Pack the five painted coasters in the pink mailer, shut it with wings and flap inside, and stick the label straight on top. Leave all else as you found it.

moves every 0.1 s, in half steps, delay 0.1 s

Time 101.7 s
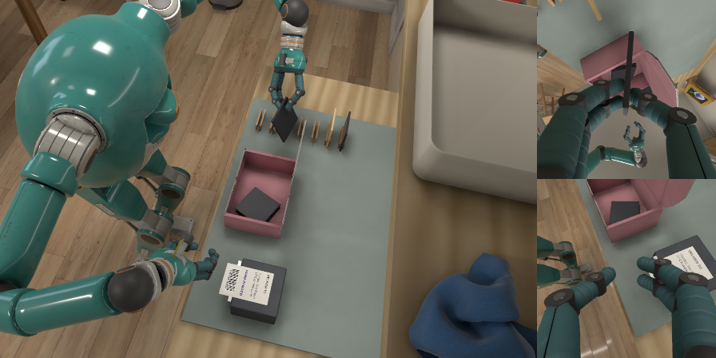C558 R476712332537573557584500445024t500479645i512520647m488520647e386699299 L517709433499573432569451446001t500510645i512492646m488491647e496667545

L441510412497530459500
L457514404497530459500
L473518395498530461500e561510409
L483522394498528461500e557512396
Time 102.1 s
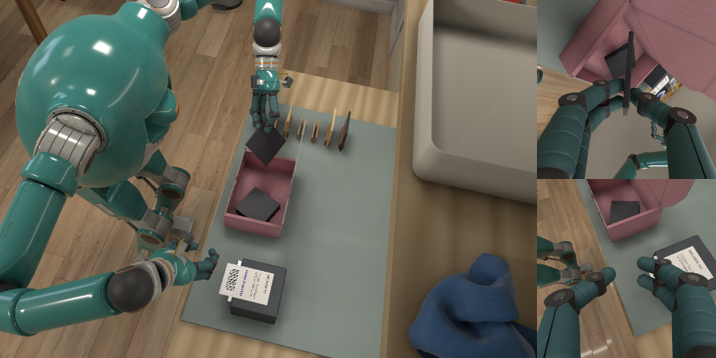C558 R477712332537573557584500445024t500479645i512520647m488520647e386699299 L509712415504572430542436436001t500510645i512492646m488491647e508669530

L489522399498526461500e548516399
L492520410497524465500e536518407
L495514432498518473500e523512434
L497510457499510484500
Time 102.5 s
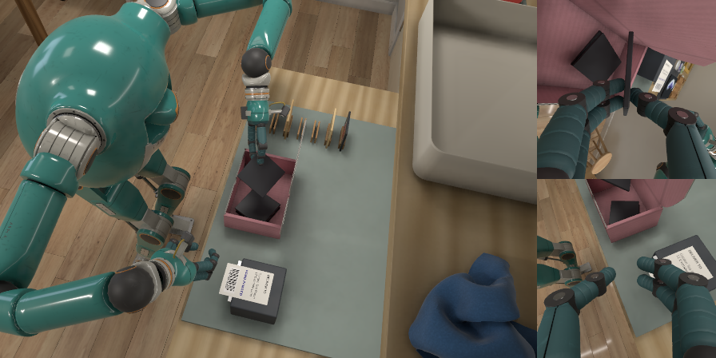C558 R477712332537573557584500445024t500479645i512520647m488520647e386699299 L507716395510569428514428432001t500510645i512492646m488491647e516672511

L498504480499504492500
L500502494
hold
hold
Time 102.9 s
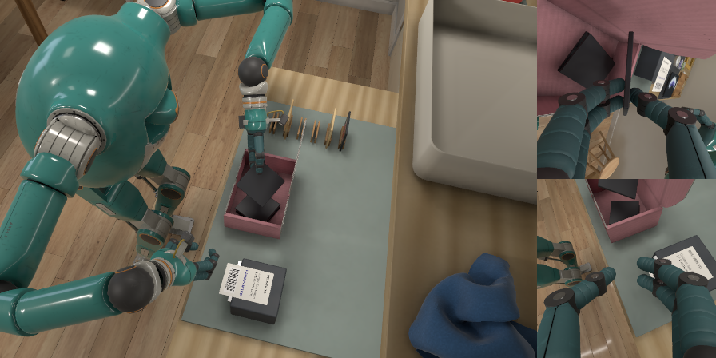C558 R476712332538573557584500445024t500479645i512520647m488520647e386699299 L507716392511568428510427432001t500510645i512492646m488491647e516672507

L501514496
L501532489
L500552481
L501562477
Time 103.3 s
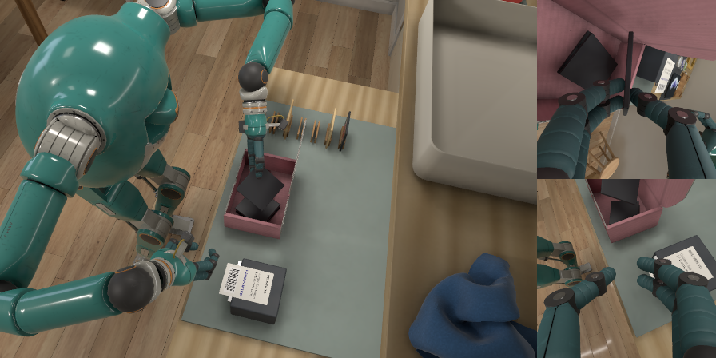C558 R476712332538573557584500445024t500479645i512520647m488520647e386699299 L507724389511568428510427432001t500510645i512492646m488491647e517677505

L501558483
L500544494t500493497i500505498m500506497e501524489
L499530504506500500500t500498499i500502499m500502499e501502491
L499520509513502502500t500501500i500499500m500499500
